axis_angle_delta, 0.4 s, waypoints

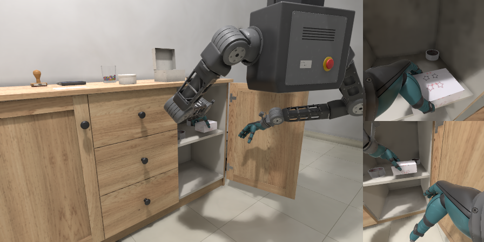R 379 -112 464, 13 54 -83, 98 -22 1, 96, tips 16 -12 123, 21 104 125, 4 106 125, -13 106 122. L 618 39 504, 17 -50 -85, -94 -33 1, 78, tips 16 -1 124, 21 -93 126, 4 -94 125, -13 -94 121. Base. Camera -594 678 875, 90 -36 -24, -37 -93 -1

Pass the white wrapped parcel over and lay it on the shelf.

right position: 0.0 0.0 0.0; rotation: 0.80 0.04 0.60 0.1; thumb: 0.0 0.0 0.0; index: 0.0 0.1 0.0; middle: 0.0 0.0 0.0; ring: 0.0 0.0 0.0
left position: 6.8 -2.4 -1.1; rotation: 0.06 -0.19 0.98 4.4; gripper: 6.2; thumb: 0.0 -2.2 0.0; index: 0.0 1.3 0.1; middle: 0.0 0.7 0.0; ring: 0.0 0.3 0.0
base: 0.0 0.0 0.0
